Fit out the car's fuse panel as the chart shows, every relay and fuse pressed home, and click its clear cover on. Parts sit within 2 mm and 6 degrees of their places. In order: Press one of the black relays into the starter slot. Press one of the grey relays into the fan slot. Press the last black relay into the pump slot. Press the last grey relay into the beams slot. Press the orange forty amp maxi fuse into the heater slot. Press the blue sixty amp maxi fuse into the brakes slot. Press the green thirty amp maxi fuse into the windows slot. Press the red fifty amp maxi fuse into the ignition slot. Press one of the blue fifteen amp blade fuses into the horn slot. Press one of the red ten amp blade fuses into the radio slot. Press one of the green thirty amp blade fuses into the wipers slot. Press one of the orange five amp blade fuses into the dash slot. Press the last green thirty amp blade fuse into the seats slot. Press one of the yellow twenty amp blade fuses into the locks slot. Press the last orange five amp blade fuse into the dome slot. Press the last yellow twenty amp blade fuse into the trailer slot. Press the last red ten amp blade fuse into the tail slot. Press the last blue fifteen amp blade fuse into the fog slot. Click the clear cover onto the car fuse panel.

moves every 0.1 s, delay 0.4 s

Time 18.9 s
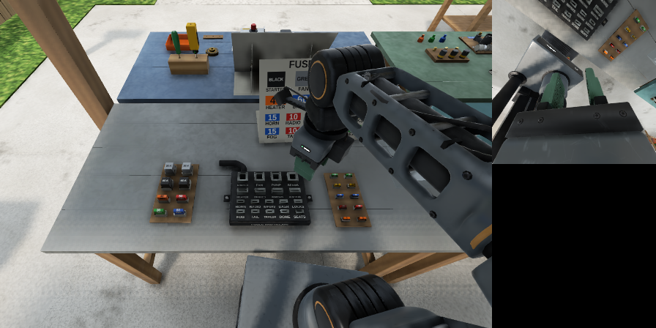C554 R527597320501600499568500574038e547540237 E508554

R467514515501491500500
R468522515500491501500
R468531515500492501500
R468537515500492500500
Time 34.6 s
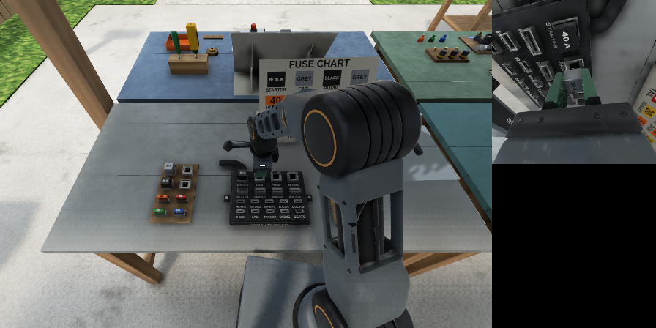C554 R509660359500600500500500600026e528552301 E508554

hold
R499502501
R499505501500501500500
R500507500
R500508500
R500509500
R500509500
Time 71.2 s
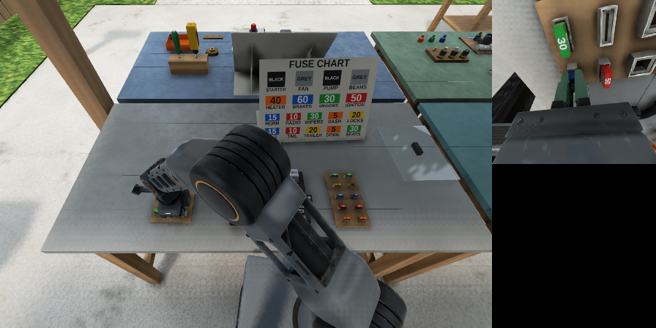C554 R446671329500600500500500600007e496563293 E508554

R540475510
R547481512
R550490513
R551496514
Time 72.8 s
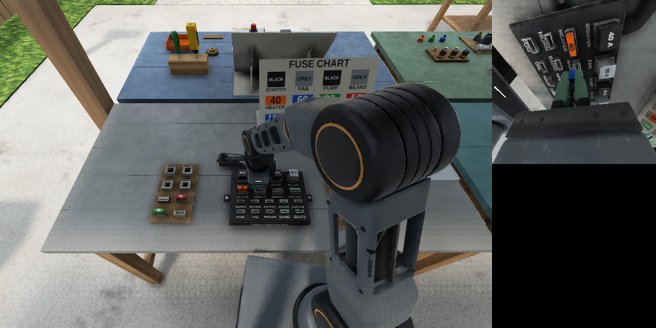C554 R505656345499600499500501600007e529546291 E508554

R500500500500501500500
hold
hold
R500504500
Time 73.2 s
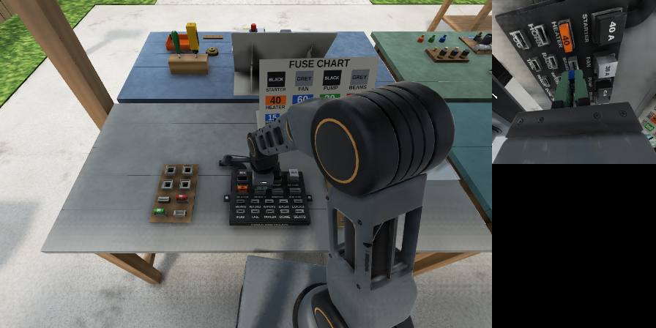C554 R509660346500600500500500600007e529547293 E508554

R501507501
R501509501
R500509500
R500509500
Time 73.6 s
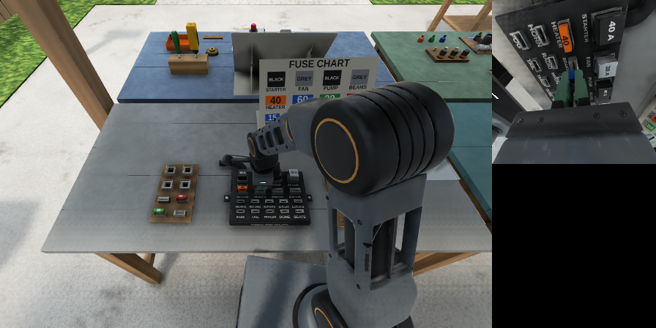C554 R509660346500600500501500600007e529547293 E508554

R500510500
R501512500
R500514500
R500516500
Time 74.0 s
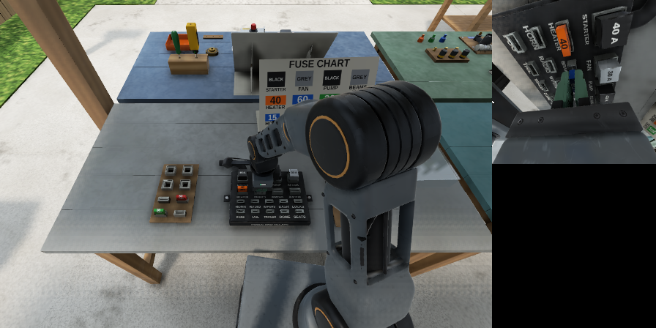C554 R509663346500600500501500600007e529548295 E508554

R500517500
R500516500
R500514500
R500507500
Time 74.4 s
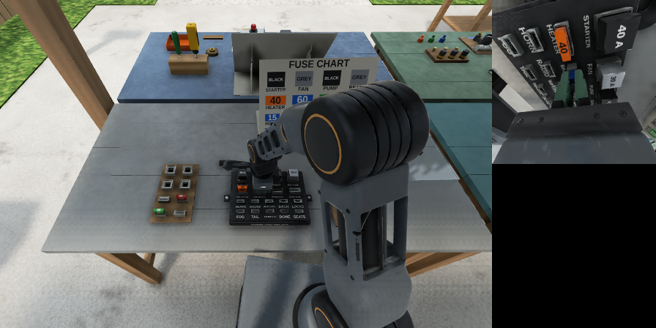C554 R509666346500600500501500600007e528550298 E508554

R500500500
R500498500
hold
hold
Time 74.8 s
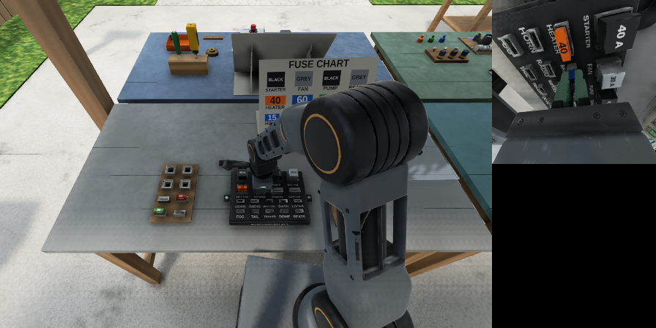C554 R509666347500600500501500600007e527550298 E508554

R500498500500500500511
hold
hold
hold
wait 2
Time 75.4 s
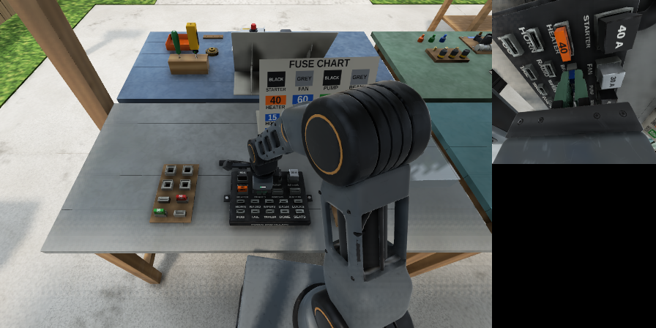C554 R509666346500600500501500600007e528549297 E508554

R501500500
R501496500
R500492500
R498488499
R496487499
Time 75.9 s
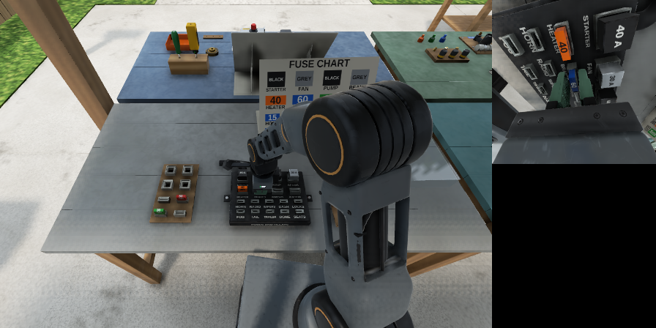C554 R509665346500600500501500600018e528549297 E508554

R487490497
R476495495
R463498493
R455500491
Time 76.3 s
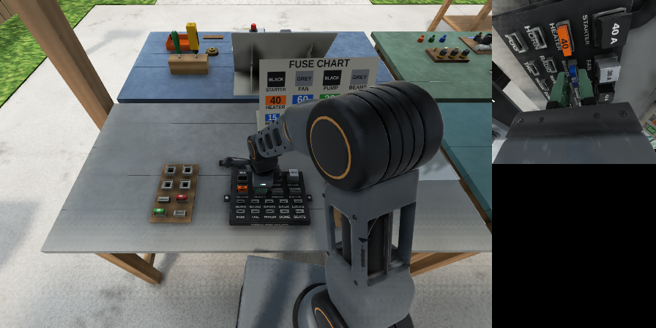C554 R508662346500600500501500600018e529548294 E508554

R451500489
R449500489
R448500489
R449500489
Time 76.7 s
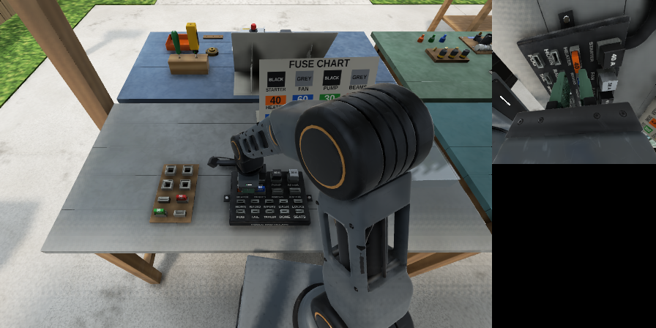C554 R497659343500600500501500600018e525547292 E508554

R449500489
R449500489
R449501489
R449503489
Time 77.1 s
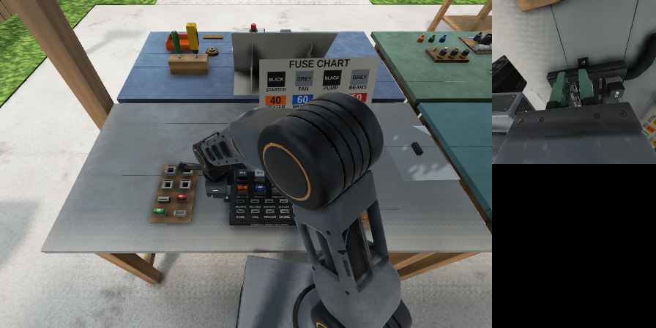C554 R475659339500600500501500600018e516550292 E508554

R449508489500499501500
R452512490
R459513491
R469511494
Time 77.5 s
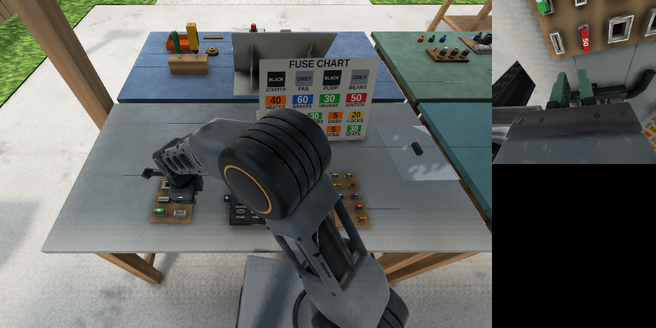C554 R454660334501600500501500600018e505556291 E508554

R482508497
R492504499
R498501500
hold
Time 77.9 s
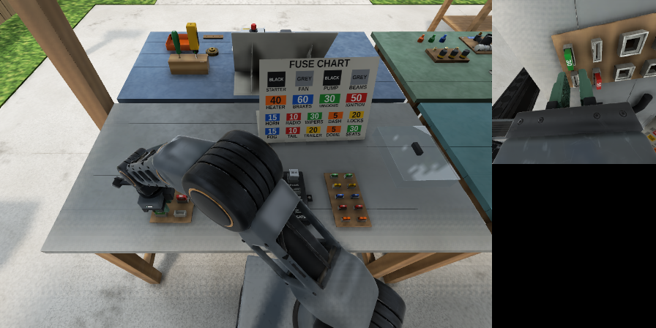C554 R436664330500600500500500600018e494565291 E508554

hold
hold
hold
R500507500
R499513500
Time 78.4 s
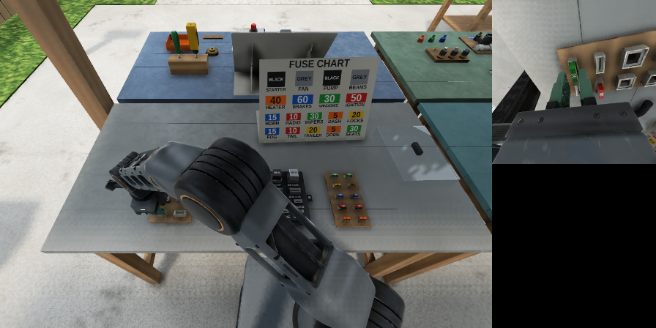C554 R431666329500600500500500600018e490568292 E508554

R499514500
R500510500
R501507500
R500504500
hold
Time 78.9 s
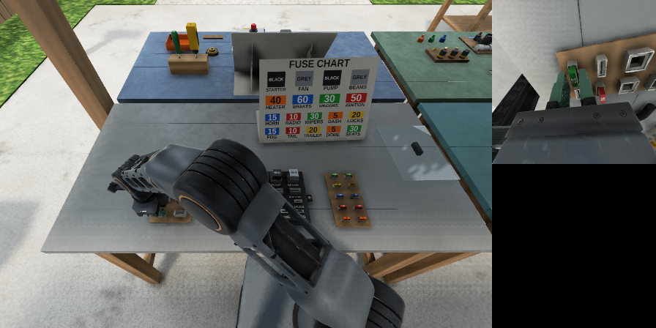C554 R431670329500600500500500600018e489570292 E508554

R500500500
R500500500500500500481
hold
hold
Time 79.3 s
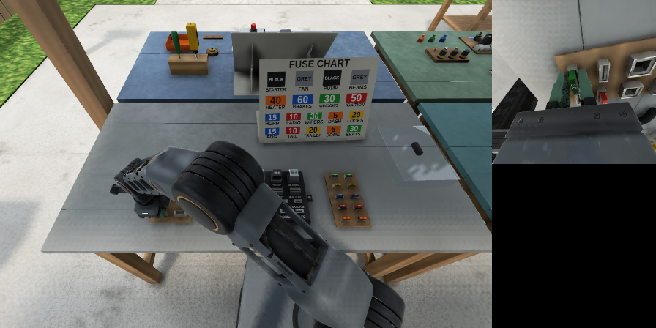C554 R431672329500600500500500600018e488571293 E508554

hold
hold
hold
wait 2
R501494500
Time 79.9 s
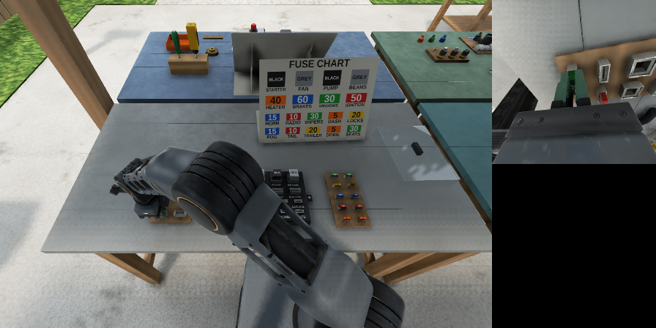C554 R431672329500600500500500600008e488571293 E508554

R501487500
R503479501
R507474501
R519470503
R531470505
R543474508
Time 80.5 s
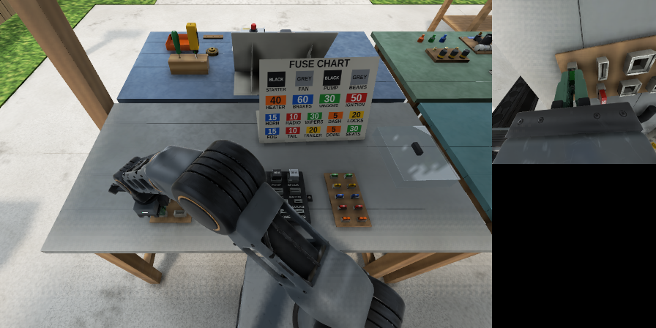C554 R431671329500600500500500600007e489570292 E508554

R551481509
R555490510
R556496510
R556500510
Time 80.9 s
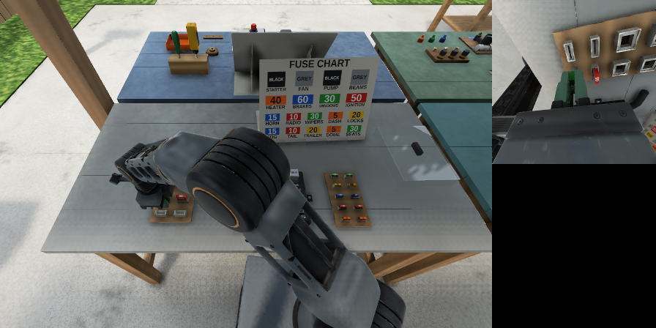C554 R437659330500600500500500600007e497561290 E508554

R556500510500500499500
R555501510
R556501511
R555500510
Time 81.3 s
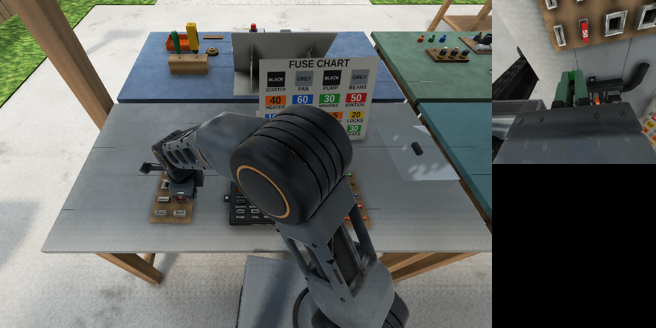C554 R461653335499600500500500600007e510551289 E508554

R556500510
R555501510500501499500
R555504511
R552509510
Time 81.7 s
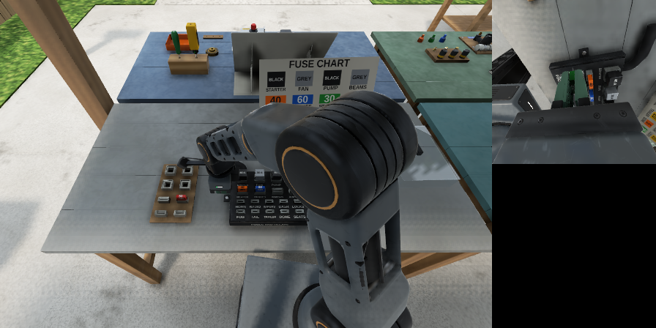C554 R484653339499600500500500600007e521546288 E508554

R547513508
R534514506
R521513504
R509508503
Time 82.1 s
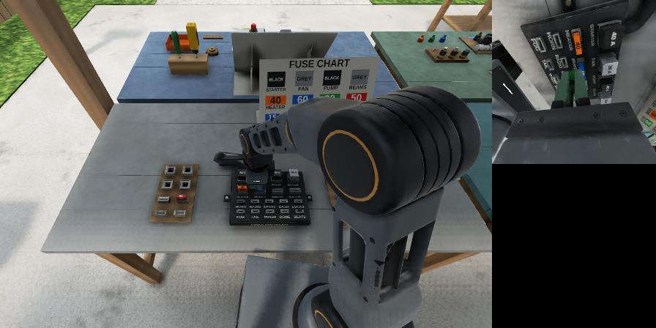C554 R507653343499600499501501600007e531544287 E508554

R503505501
hold
hold
hold
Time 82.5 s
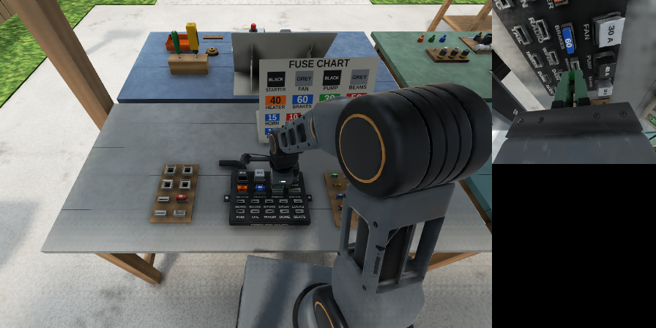C554 R521658345499600499501501600007e535545291 E508554

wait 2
R499503501
R499507501500499500500
R500509501
R500509500
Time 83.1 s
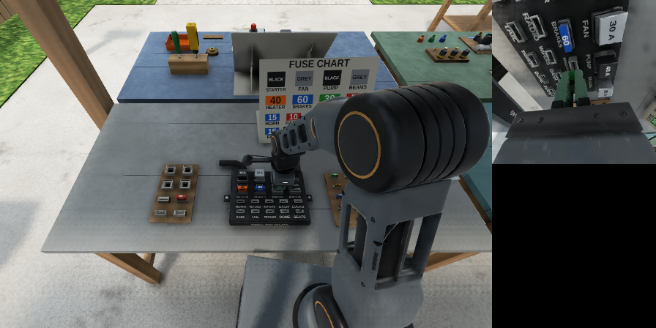C554 R523660346500600500501500600007e535545292 E508554

R500509500
R500511500
R500512500
R500513500
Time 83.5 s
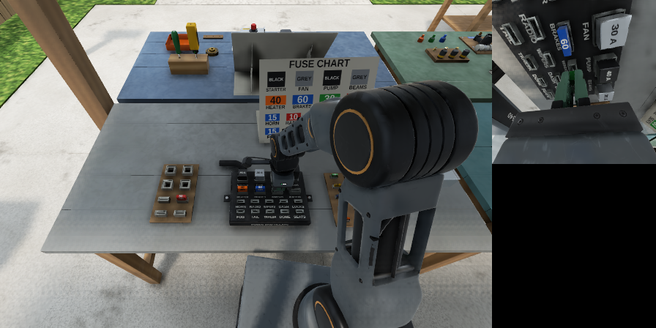C554 R523663346500600499500501600007e535546294 E508554

R500514500
R500516500
hold
R500513500
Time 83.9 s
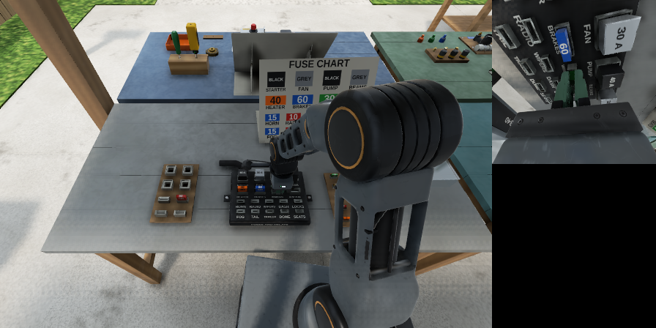C554 R522666346500600500500500600007e534548297 E508554

R500506500
R500499500
R500498500
hold
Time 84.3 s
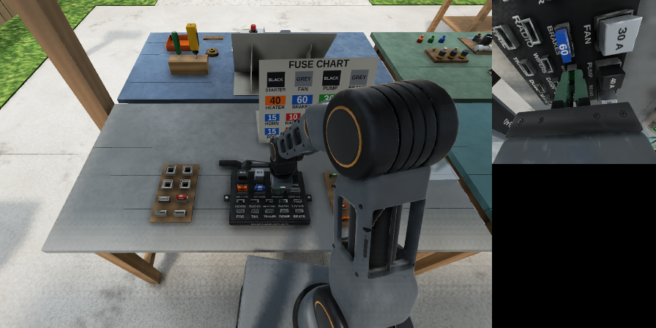C554 R522666347499600500500500600007e534548298 E508554

hold
R500497500501500500511
hold
hold
hold
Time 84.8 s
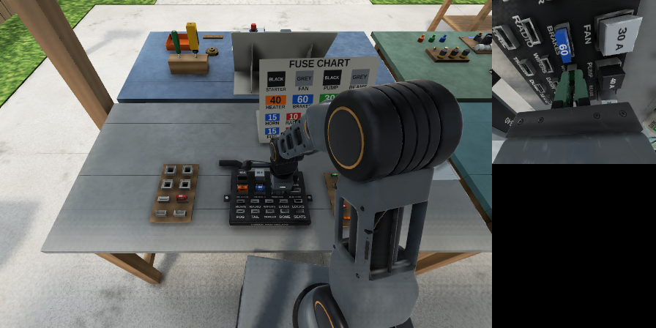C554 R522666346500600500500500600007e534548296 E508554

hold
hold
R501499500
R501495500
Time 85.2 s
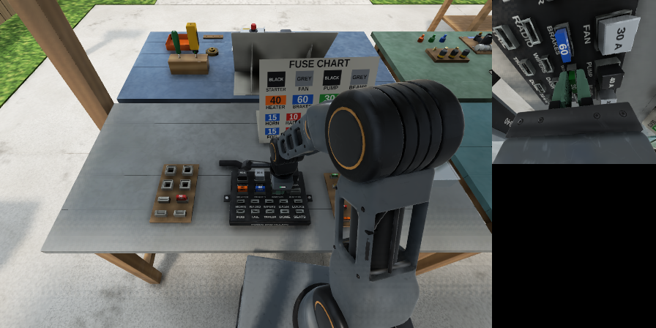C554 R522665346500600501500499600017e534548296 E508554

R499490500
R498487500
R492488499
R482492499
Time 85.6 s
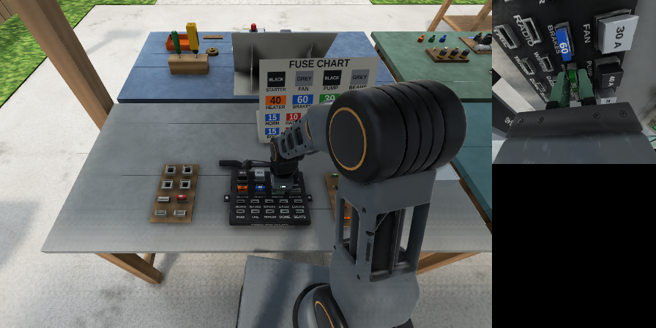C554 R523665346500600500500500600018e534548296 E508554

R470496498
R459499498
R452500497
R450500497
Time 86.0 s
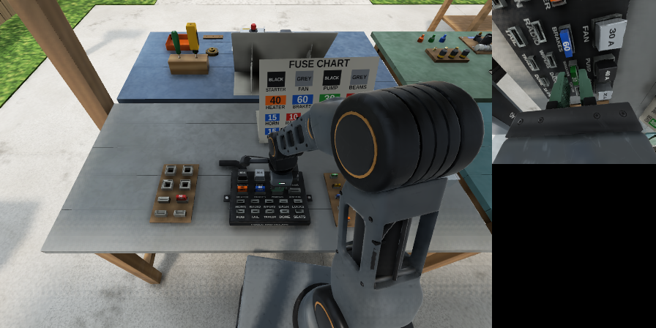C554 R520660346500600500500500600018e534546292 E508554

R450500497
R450501497
R449500497
R449500497
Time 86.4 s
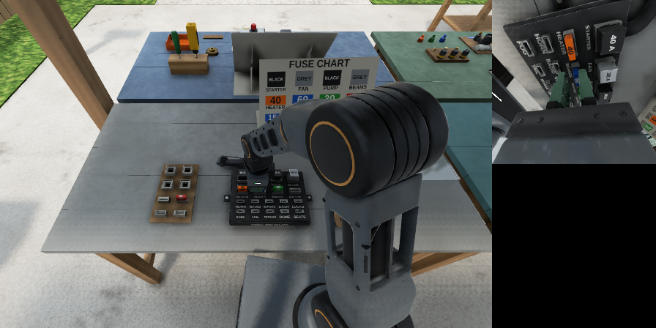C554 R503659345500600500500500600018e528547292 E508554

R450501497
R450502497
R450505497
R451510497
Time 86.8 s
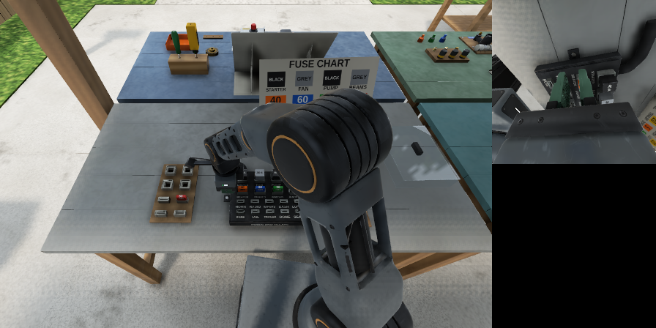C554 R481659344501600501500499600018e518550293 E508554

R456513498
R464513498499500501500
R476510499
R487506499
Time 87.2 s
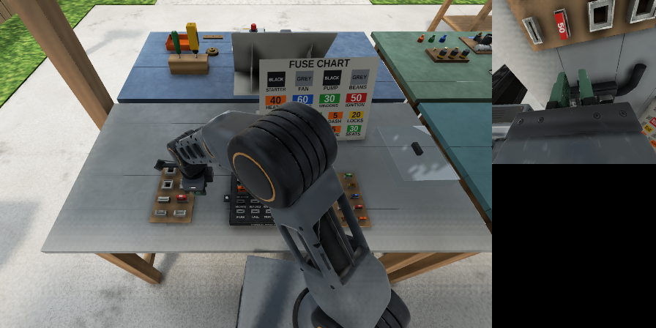C554 R460661342501600501500499600018e508556295 E508554

R495502500
hold
hold
hold
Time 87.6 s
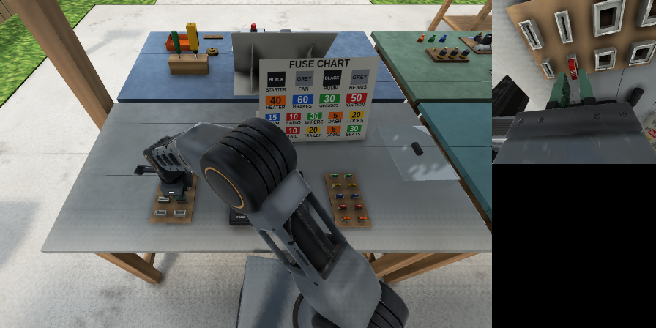C554 R447666342500600500500500600018e498564297 E508554

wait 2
R500506500
R500512500
R500514500
R500511500
R500506500
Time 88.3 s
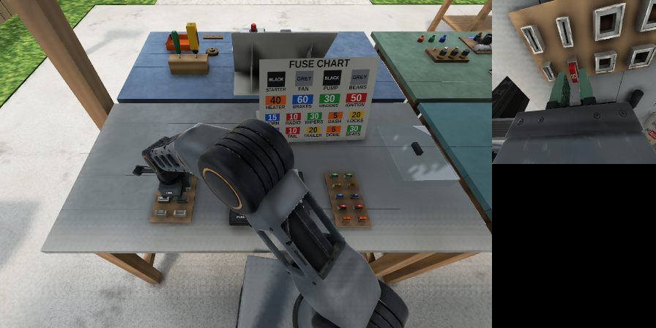C554 R446666342500600500500500600018e497565297 E508554

R500503500
hold
R501501500500500500481
hold
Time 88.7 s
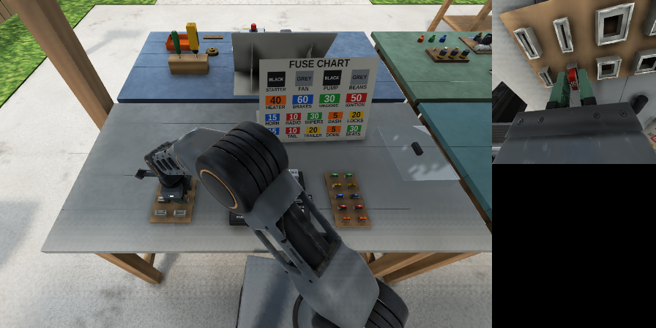C554 R446671342500600500500500600018e496568299 E508554

hold
hold
hold
hold
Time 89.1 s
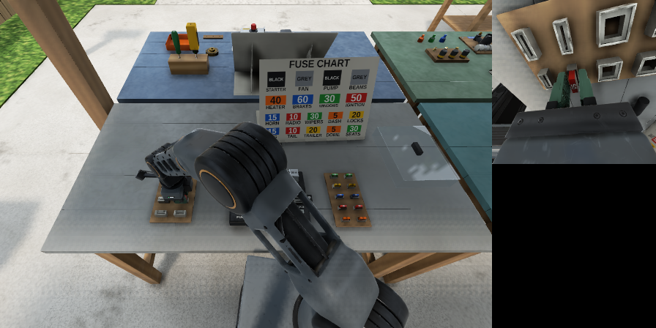C554 R446672342500600500500500600018e496568299 E508554

hold
hold
hold
hold
